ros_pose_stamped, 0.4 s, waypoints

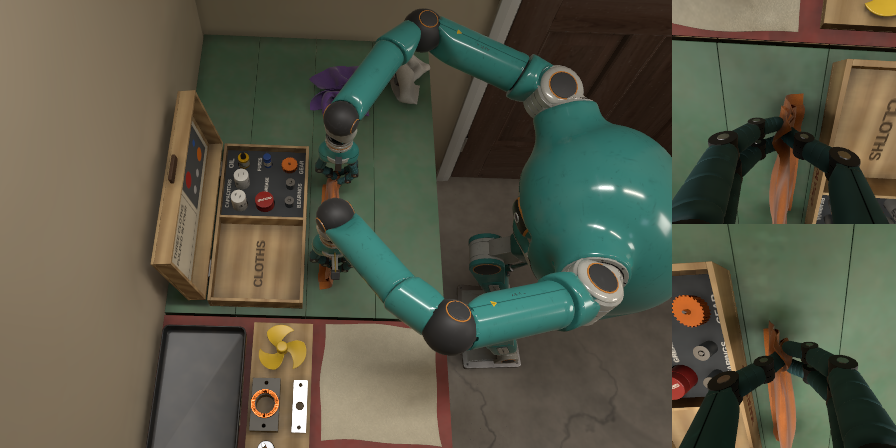R 574 -109 834, 0 -1 -100, -100 0 0, 0, tips 0 -6 142, 12 6 144, -12 8 145. L 578 117 836, -2 0 -100, 100 0 -2, 0, tips 0 5 142, 12 -8 144, -12 -8 144. Base. Camera 614 646 2126, -3 -44 -90, -100 -2 4
right_pose: {position: {x: 0.5741, y: -0.1093, z: 0.8344}, orientation: {x: 0.707, y: -0.707, z: 0.000, w: 0.004}}
right_gripper: {position: 0.0000}
right_thumb: {thumb_x: 0.0000, thumb_y: -0.0056, thumb_z: 0.1419}
right_index: {index_x: 0.0115, index_y: 0.0063, index_z: 0.1438}
right_middle: {middle_x: -0.0115, middle_y: 0.0084, middle_z: 0.1446}
left_pose: {position: {x: 0.5784, y: 0.1174, z: 0.8356}, orientation: {x: -0.706, y: -0.708, z: 0.006, w: 0.007}}
left_gripper: {position: 0.0000}
left_thumb: {thumb_x: 0.0000, thumb_y: 0.0055, thumb_z: 0.1419}
left_index: {index_x: 0.0115, index_y: -0.0084, index_z: 0.1444}
left_middle: {middle_x: -0.0115, middle_y: -0.0075, middle_z: 0.1444}
base: {forward: 0.0000, left: 0.0000, turn_left: 0.000}

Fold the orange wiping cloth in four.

right_pose: {position: {x: 0.5423, y: -0.1092, z: 0.8102}, orientation: {x: 0.703, y: -0.711, z: 0.001, w: 0.008}}
right_thumb: {thumb_x: 0.0000, thumb_y: 0.0177, thumb_z: 0.1265}
right_index: {index_x: 0.0115, index_y: -0.0116, index_z: 0.1343}
right_middle: {middle_x: -0.0115, middle_y: -0.0125, middle_z: 0.1336}
left_pose: {position: {x: 0.5458, y: 0.1170, z: 0.8120}, orientation: {x: -0.712, y: -0.702, z: 0.001, w: 0.006}}
left_thumb: {thumb_x: 0.0000, thumb_y: -0.0183, thumb_z: 0.1265}
left_index: {index_x: 0.0115, index_y: 0.0118, index_z: 0.1342}
left_middle: {middle_x: -0.0115, middle_y: 0.0129, middle_z: 0.1339}
base: {forward: -0.0002, left: -0.0005, turn_left: 0.001}
